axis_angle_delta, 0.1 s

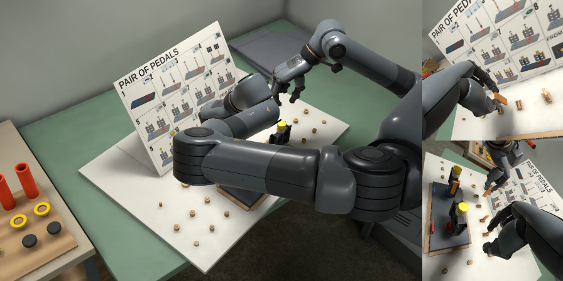R 490 -192 171, 0 1 -100, 65 76 1, 14, tips 17 25 124, 25 67 125, 6 44 75, -13 40 67. L 577 11 135, 0 0 -100, -97 -26 0, 3, tips 16 -32 123, 25 -59 125, 6 -45 63, -14 -42 56. Base. Camera -34 740 1045, 46 -54 -71, -75 -66 0

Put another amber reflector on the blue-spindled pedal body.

right position: 1.1 0.6 -0.7; rotation: 0.00 0.00 -1.00 9.0; thumb: 0.0 0.0 0.0; index: 0.0 -0.1 0.0; middle: 0.0 0.0 0.1; ring: 0.0 0.0 0.0
left position: -2.7 2.4 3.3; rotation: -0.02 -0.81 0.58 0.8; gripper: 0.0; thumb: 0.2 -0.7 -0.1; index: -0.1 0.8 -0.3; middle: 0.0 0.0 0.0; ring: 0.0 0.1 0.1
base: 0.0 0.0 0.0
